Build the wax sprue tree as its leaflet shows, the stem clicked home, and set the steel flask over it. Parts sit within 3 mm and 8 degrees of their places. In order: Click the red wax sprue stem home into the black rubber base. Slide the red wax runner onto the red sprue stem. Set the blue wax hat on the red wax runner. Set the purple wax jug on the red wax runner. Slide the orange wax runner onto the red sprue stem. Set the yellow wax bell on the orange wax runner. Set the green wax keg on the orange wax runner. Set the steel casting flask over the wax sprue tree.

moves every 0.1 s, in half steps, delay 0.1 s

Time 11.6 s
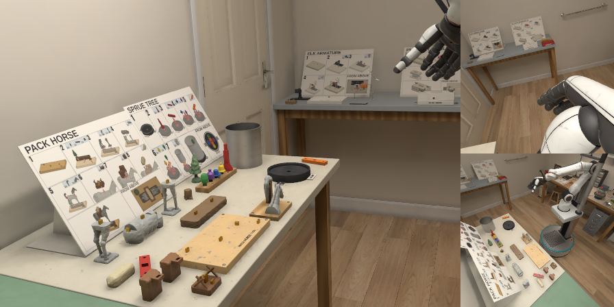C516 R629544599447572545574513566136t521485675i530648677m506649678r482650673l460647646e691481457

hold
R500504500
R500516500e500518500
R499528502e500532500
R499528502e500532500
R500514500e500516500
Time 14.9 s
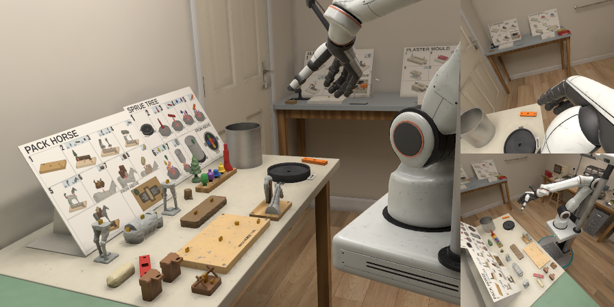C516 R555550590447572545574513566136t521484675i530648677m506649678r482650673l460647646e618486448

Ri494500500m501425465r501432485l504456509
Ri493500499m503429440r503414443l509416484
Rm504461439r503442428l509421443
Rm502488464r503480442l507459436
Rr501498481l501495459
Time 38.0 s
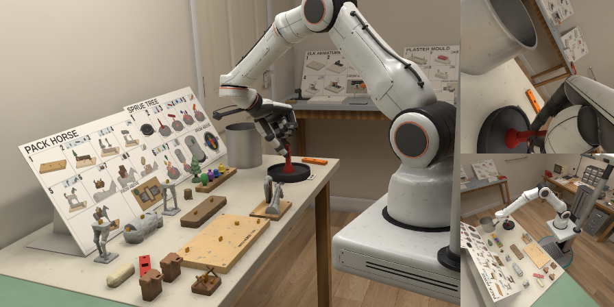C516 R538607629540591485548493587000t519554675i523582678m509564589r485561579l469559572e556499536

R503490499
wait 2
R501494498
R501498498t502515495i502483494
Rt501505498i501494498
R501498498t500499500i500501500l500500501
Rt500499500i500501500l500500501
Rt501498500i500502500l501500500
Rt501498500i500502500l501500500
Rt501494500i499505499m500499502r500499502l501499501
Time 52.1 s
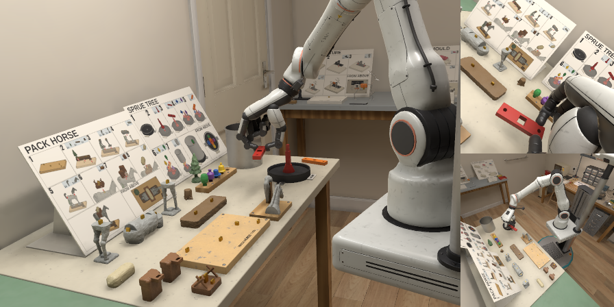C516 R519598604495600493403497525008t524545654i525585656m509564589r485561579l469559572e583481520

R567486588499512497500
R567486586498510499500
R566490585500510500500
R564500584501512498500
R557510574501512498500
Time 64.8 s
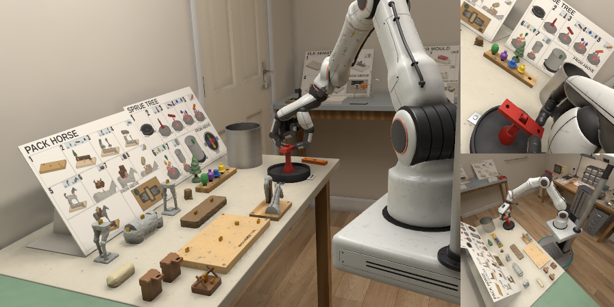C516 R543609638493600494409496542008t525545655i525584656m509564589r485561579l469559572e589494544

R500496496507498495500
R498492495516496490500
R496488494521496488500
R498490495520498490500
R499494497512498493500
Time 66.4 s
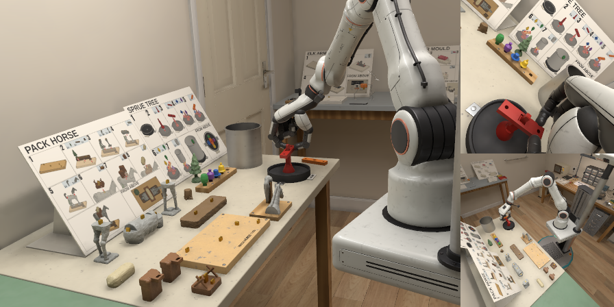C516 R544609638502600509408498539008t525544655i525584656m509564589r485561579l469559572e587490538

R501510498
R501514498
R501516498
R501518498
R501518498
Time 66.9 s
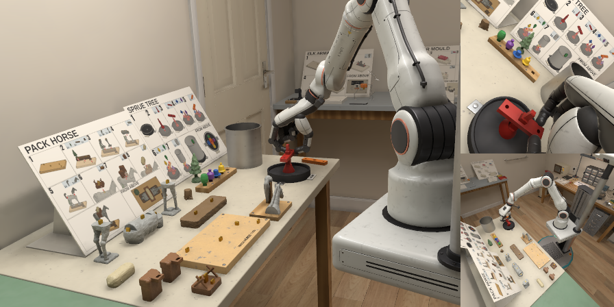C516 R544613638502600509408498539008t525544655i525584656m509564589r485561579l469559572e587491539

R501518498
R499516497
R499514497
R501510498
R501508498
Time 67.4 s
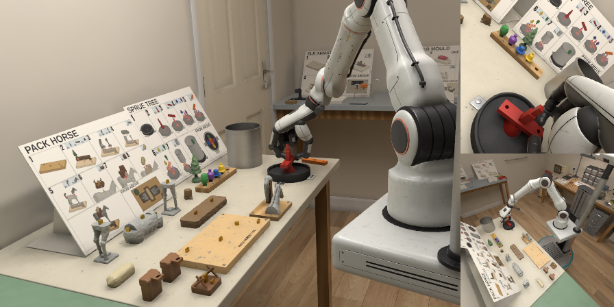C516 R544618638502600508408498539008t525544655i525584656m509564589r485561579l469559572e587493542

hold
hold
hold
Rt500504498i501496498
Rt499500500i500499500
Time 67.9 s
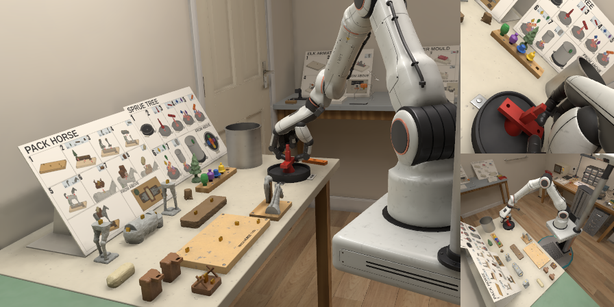C516 R544619638502600509408498539008t525544655i525584656m509564589r485561579l469559572e587493542

Rt500499500i500501500
Rt501499500i500502500
Rt501498500i500502500
Rt500497500i499502500
Rt499492500i499509500m500499506r500498505l501498504
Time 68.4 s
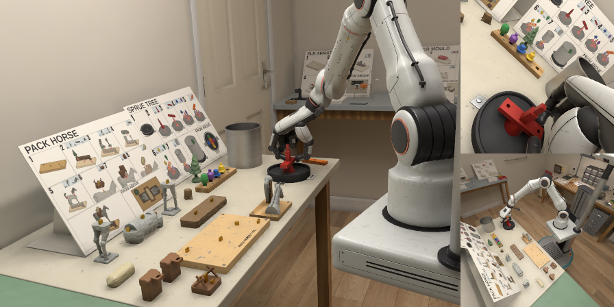C516 R544619638502600509408498539012t526542655i525587656m509564589r485561579l469559572e587493542

Rt499495500m500499508l500498504
Rt499498500m500499508r500497509l501497508
Rm499500509r500499506l500499505
R501492498m499500508r500500505l501500504
R501480498m500500506r500500503l501500502
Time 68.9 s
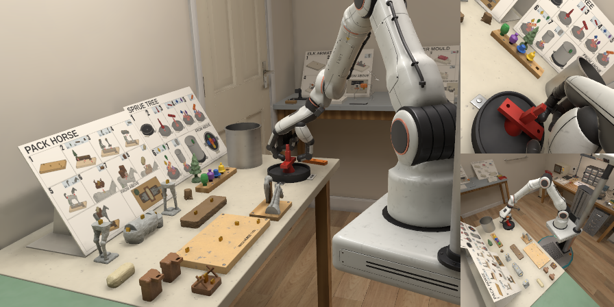C516 R544619638502600509408498539021t524537655i524596656m509562601r486558589l469556580e587493542

R501462498r500500503l501500502
R501446498r500500503l500500502
R500436496r500499502l500500502
R502432496r500499502
R501440498l501499501
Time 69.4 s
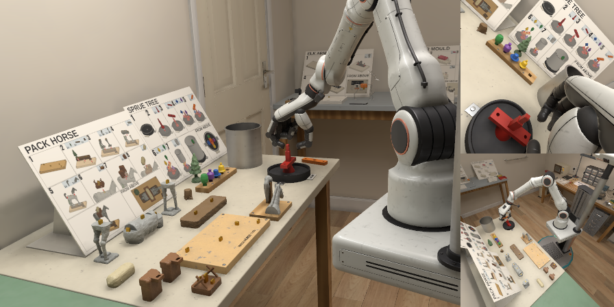C516 R544606638502600509408498539020t524537655i524596656m509562605r486557593l469556583e587489537

R501456498
R501476498
R500488500
hold
hold
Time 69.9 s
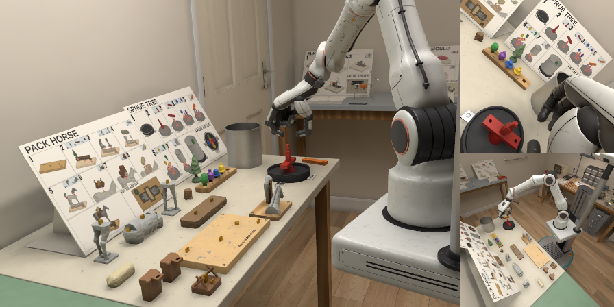C516 R544598638502600509408498539020t524537655i524596656m509562605r486557594l470555584e588487533

hold
Rt500499501i499502503
Rt500491511i497512514
Rt499475521i496532521
Rt501457518i498543515
Rt500461509i501534505
Rt498476500i502515499
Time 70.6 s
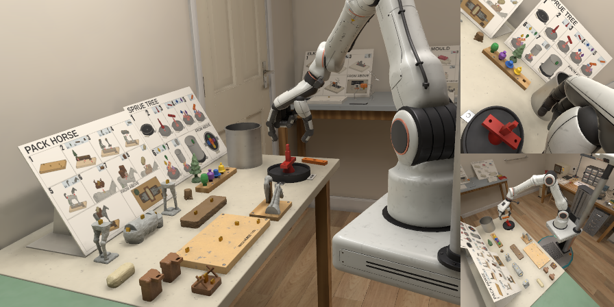C516 R544598638502600509408498539064t524510675i520630678m509562605r486557594l470555584e588487533

Ri501506499
Rt498496499
hold
hold
hold
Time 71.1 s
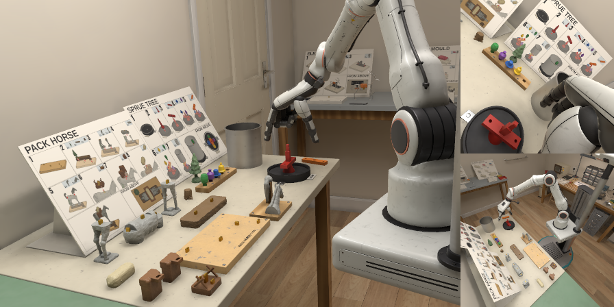C516 R544598638502600509408498539099t522485675i522648676m509562605r486557594l470555584e588487533

hold
R495480497496508503500t500502501i500491502
R485464495493516505500t500507501i500485502
R460464492492522507500t500511501i500483501
R433480488489524508500t500514500i500487500
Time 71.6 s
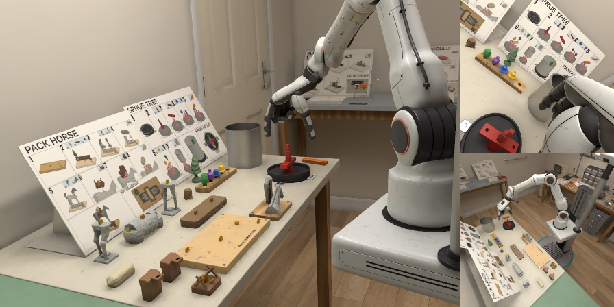C516 R541594637499600505412497547087t522490676i522636678m509562605r486557594l470555584e588486532

R414496485489522508500t500512500i500488500
R408508484492520507500t500512500i500487500
R408518484493520505500t500513500i500487500
R406522483492520507500t500512500i500488500
R406524483494520508500t500511500i500488500
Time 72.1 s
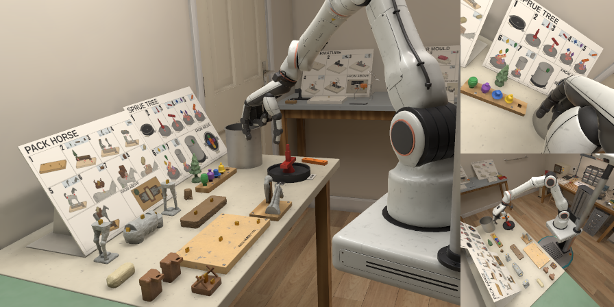C516 R517595633494600495423498564056t522511677i522614678m509562605r486557594l470555584e581486531

R408522484494522508500t500511500i500488500
R409522483494518508500t500510500i500490500
R410524483497516507500t500510500i500495500
R417528484495516506500t500510500i500498500
R423528485494518508500t500501500i500497500r500500499
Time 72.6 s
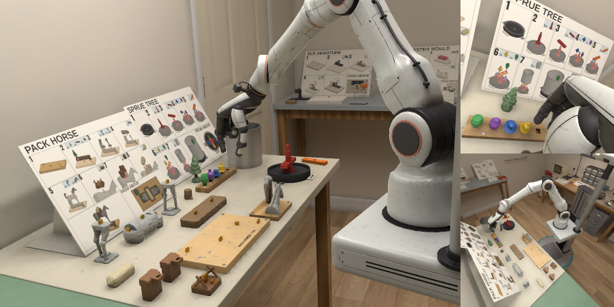C516 R491602629486599490436499577032t522527677i522600678m509562605r486557594l470555584e570490533

R447528490497516507500t500504499i500492499m500500498r500500497l500501498
R471522495497512505500t499503500i499500500m500500501r501500500l500500501
R488514497t500505500i500498500m499500500r500501500l501500500
Rt501509499i501494499m500500497r500501497l501500498
Rt500501500i500502500m500500501r500500501l500500501
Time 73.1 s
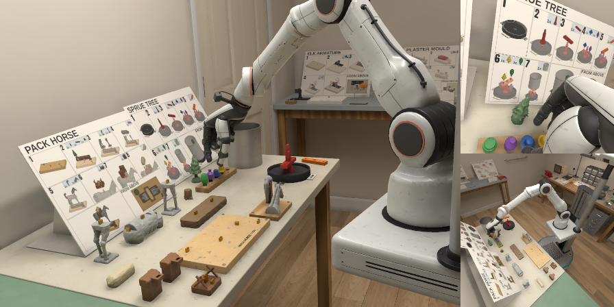C516 R480608627481597487445500583024t521534676i522596678m509562605r486557593l470556584e564494535

Rm500500502l500500501
hold
hold
R503498499
R504498502
hold
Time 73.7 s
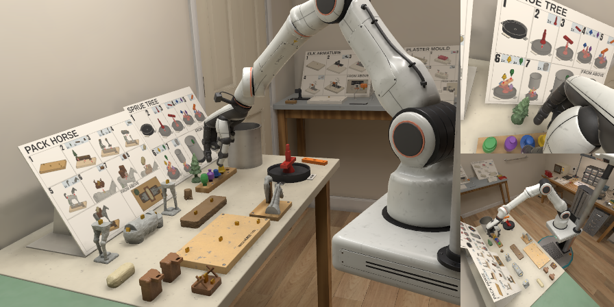C516 R481608627481597487445500583025t522534676i522599678m509562606r486557594l470556584e564494535

hold
hold
R503516499t500505500i500496500
R503534499
R503540499i500496500
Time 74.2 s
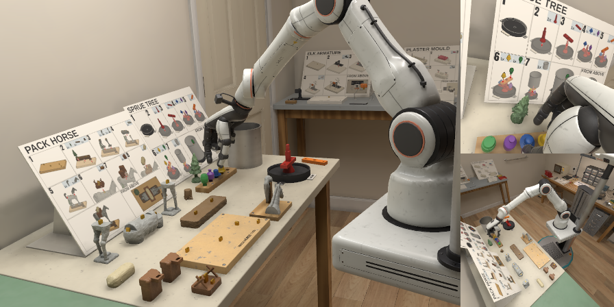C516 R481611627481597487445500583021t522537676i522597678m509562605r486557594l470556584e563495536

R503530499m500500499r500500499
R503514499t500507498i500492498m500500497r500500497l500500498
R501502498t500501500i500498500m499500500r499500500l501500500
Rt500507499i500493499m500500498r500500498l500500498
Rt500497501i500502501m500500502r500500501l500500501
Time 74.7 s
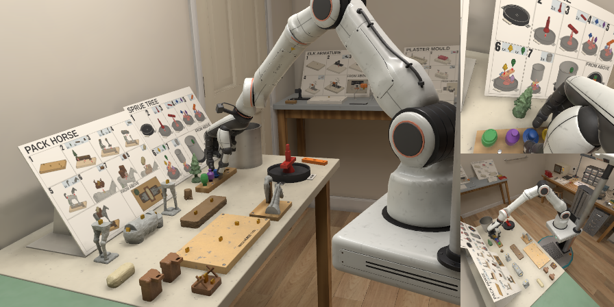C516 R481617627481597487445500583013t522542676i522592677m509562604r486557593l470556584e562497538

Rt500505499i500495499m500500499r500500499l500500499
Rt499500501i499499501m500500502r500500502l501500502
Rt500502501
Rt500501501i500498501
Rt500504500i501494500
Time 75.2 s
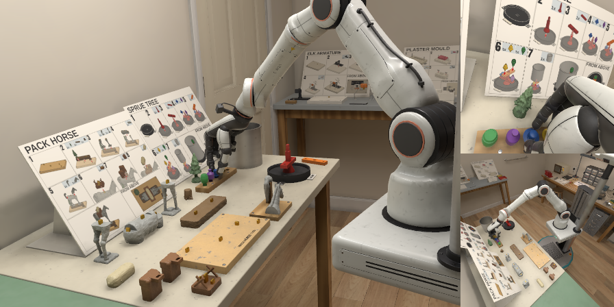C516 R481617627481597487445500583009t521545677i522589678m509562605r486557594l470556585e562497538

Rt500505500i501494500
Rt500504500i501494500
Rt500501500
Rt501506498i501492497m500500499r500500498l500500499
Rt501513496i502486495m500500496r500500496l500500496
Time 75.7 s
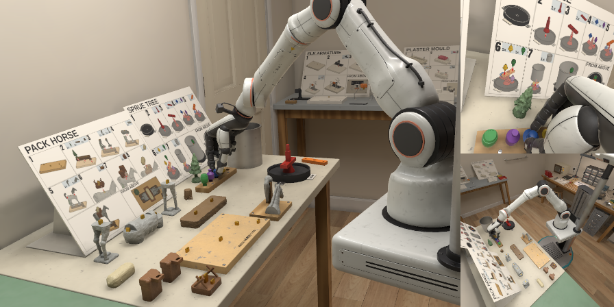C516 R481616627481597488445500583003t521548677i523583679m509562605r486557594l470556585e562497538

Rt502519494i503482493m500500495r500500496l501500496
R501496498m500500495r500500496l501501496
R501484498t502519494m500500495r500500496l501501496
R501470498m500500496r500500496
R503460499t502518494m500500496r500501496l500501497
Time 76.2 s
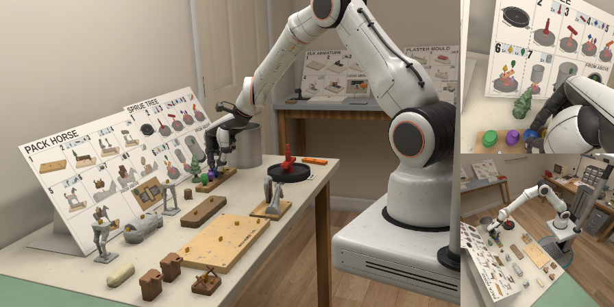C516 R481615627481597488445500583001t522550676i524581678m509562598r486557587l470557578e562497538

R503462499m500500496r499501496l500501497
R502476501
R500490500i502482493m500500496r499501496l500501497
hold
Rm500501497r500502498l500501498
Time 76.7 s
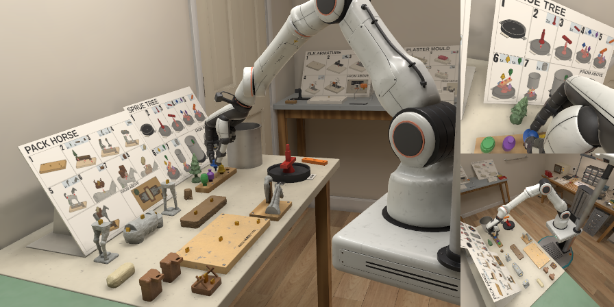C516 R481608627481597488445500583001t522550676i523581678m509562592r486558582l469558574e564494535

R505498498500498500500
R524494496500490500500i503482494m500501498r500502499l500501499
R546488493500480500500
R563482493500470500500
R572480493497464501500
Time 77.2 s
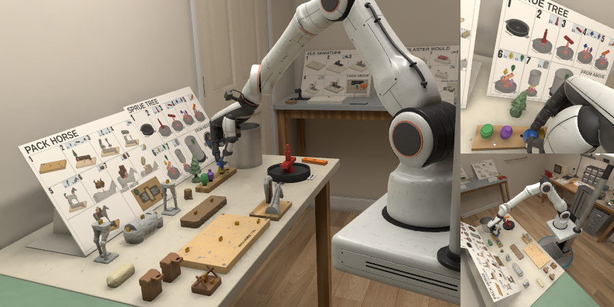C516 R488607627483598486436500577001t522550676i523581678m509564589r486560580l469560572e567493535

R578480491497462501500
R578480491498462499500
R578480491498462499500
R578482491496464498500
R583482489496464498500
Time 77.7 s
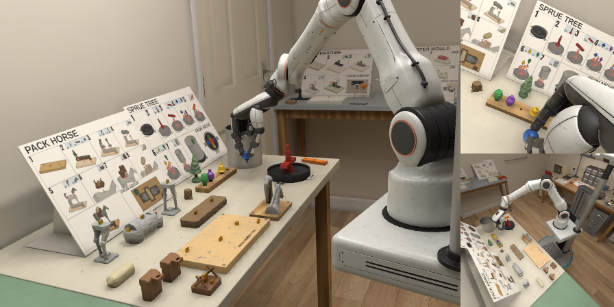C516 R508602624489598482413499550001t522550676i523581678m509564589r486560580l469560572e576491537

R587480491496464498500
R585484490496464498500
R576494490496464498500
R562504490495462497500
R547510494495462497500
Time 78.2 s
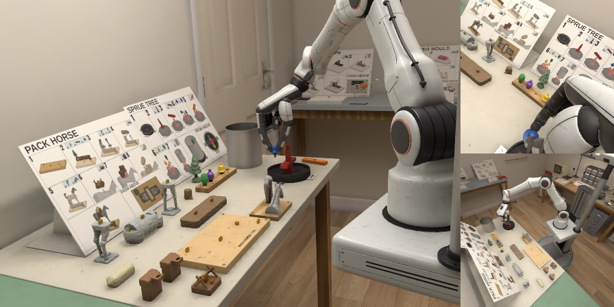C516 R530599622496598480402500519001t522550676i523581678m509564589r486560580l469560572e584493541

R529518496496466498500
R513522495496470498500
R504516495497482496500
R501504498499494497500
R501498498
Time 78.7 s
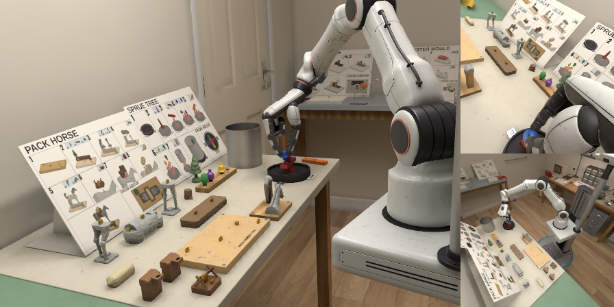C516 R536603621502597478400501494001t522550676i523581678m509564589r486560580l469560572e584500549

hold
hold
hold
R500498496
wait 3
R501498498500500504500
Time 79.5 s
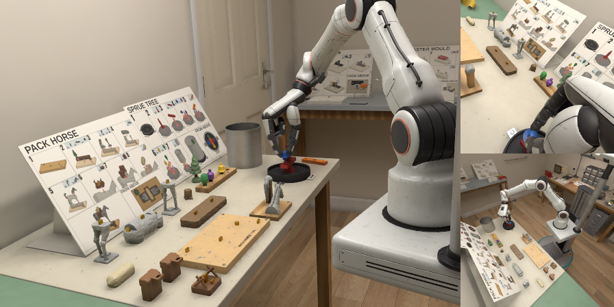C516 R536603621503597477400501494001t522550676i523581678m509564589r486560580l469560572e583500549

R501500498499500506500
R502502496
R499504497
R501508498
R501508498
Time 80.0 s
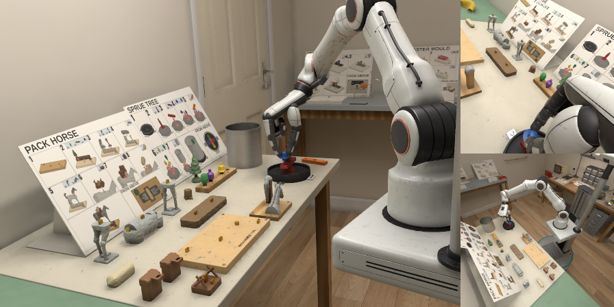C516 R535604621500597477400499494001t522550676i523581678m509564589r486560580l469560572e584500550

R502508496
R502508496
R501508498
R500506500
hold
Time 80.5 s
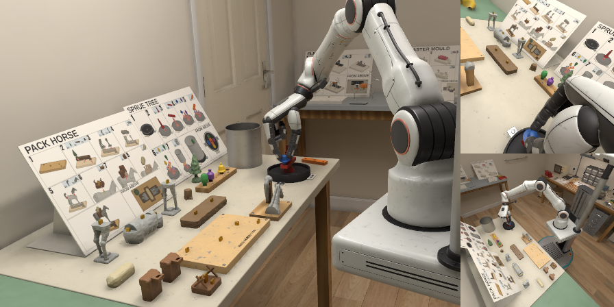C516 R536607621500597477400499494001t522550676i523581678m509564589r486560580l469560572e584501551

hold
hold
Rt501509498i502491497
Rt501500500i500499500
Rt500499500i500501500
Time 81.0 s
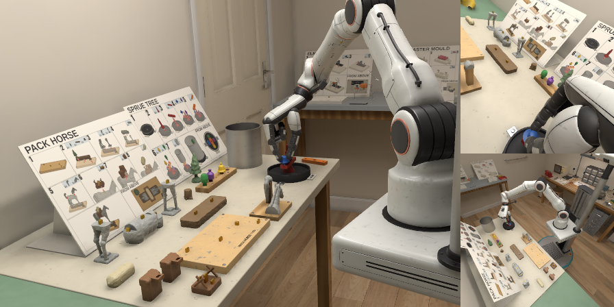C516 R535607621500597477400499494001t522550676i523582678m509564589r486560580l469560572e584502551

Rt500499500i499502500
Rt500499500i500502500
Rt500498500i500503500
Rt500491499i499509499m500499506r500499502l501497503
Rt500491500i499509500r500497509l500498504
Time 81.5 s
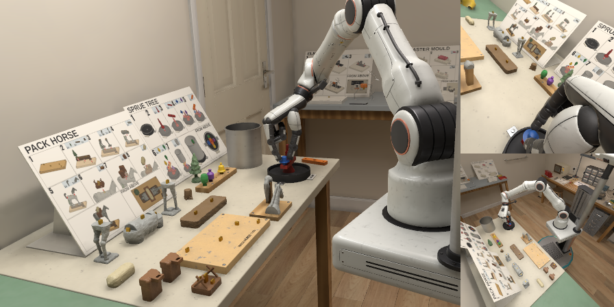C516 R535607621500597477400499494006t522547677i523585679m509564589r486560580l469560572e584502551

Rt500495500i499507500m500499511l501497508
Rr500499505l500500505
R500490496t500496500i500504499m499501505r500500503l501500503
R500478496t500494500i500505499m499500503r500500503l501500502
R501460498i500504500m499500503l501500502
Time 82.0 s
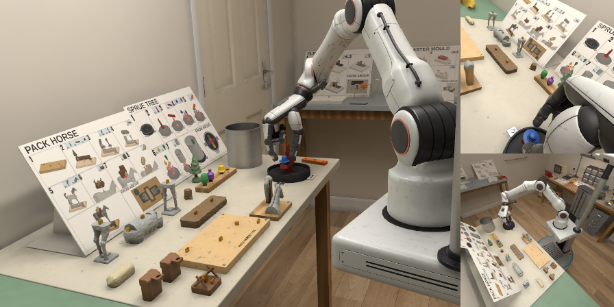C516 R535607621500597477400499494018t522539676i522595678m509562601r486557589l469557580e584501551

R501442498m500500503r500500503l500500502
R501440498m500500503r500500503l500500502
R501452498
R501472498l501499501
R501488498l501499501
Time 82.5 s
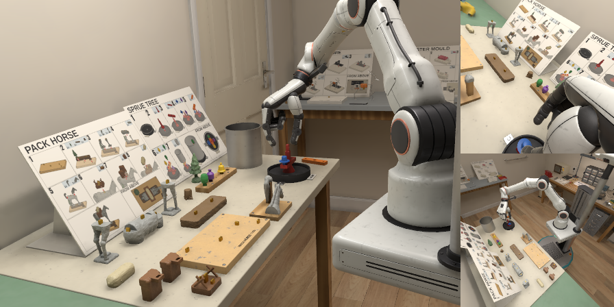C516 R535594621500597478400498494025t521534676i522599678m509562605r486557594l469557583e584497547

hold
hold
R493500488491508491500
R487502476480514482500
R483504472477516478500
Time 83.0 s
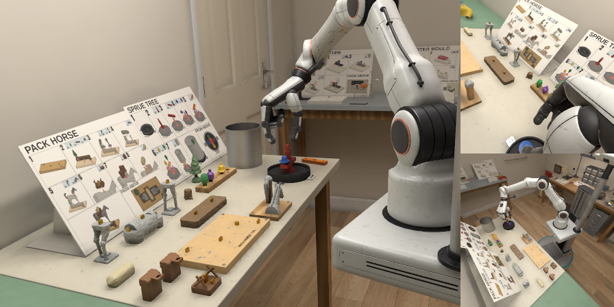C516 R535593619503596472400503498026t521534676i522599678m509562606r486557594l470556584e584497547

R482504473480518477500
R483502476482520478500
R484500477483520476500
R484502477484520477500
R482502478484520477500
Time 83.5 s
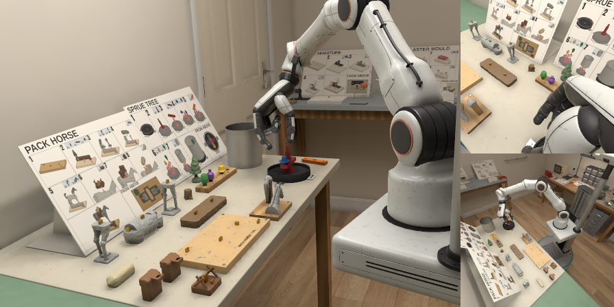C516 R531594612517586452404526513026t521533676i522599678m509562606r486557594l470556584e579499548

R484502479487520476500
R483502481489520477500
R482502482490522475500
R482502482490522475500
R481502484492522476500
